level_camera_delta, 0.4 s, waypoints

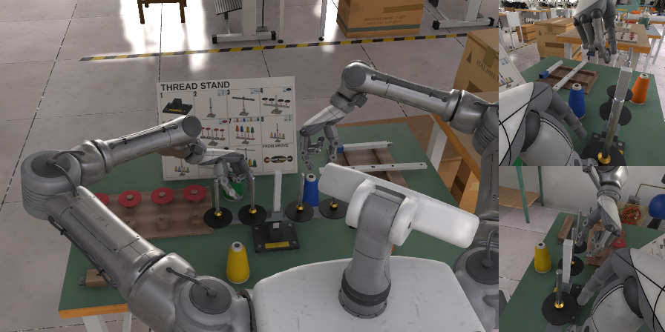R 170 805 979, 10 91 -41, -99 13 6, 17, tips 15 27 134, 17 73 135, 7 47 80, -11 43 71. L -24 869 946, 41 81 -42, -72 1 -69, 16, tips 15 -28 134, 17 -74 135, 7 -47 80, -11 -43 72. Base. Camera 1028, -1 64 77, 100 1 0

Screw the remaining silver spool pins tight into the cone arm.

R515543499488454509499t500501500i500499500m500500500r500501500 L510517489500497499499t500500500i500500500m500500499r500500500 B500499500
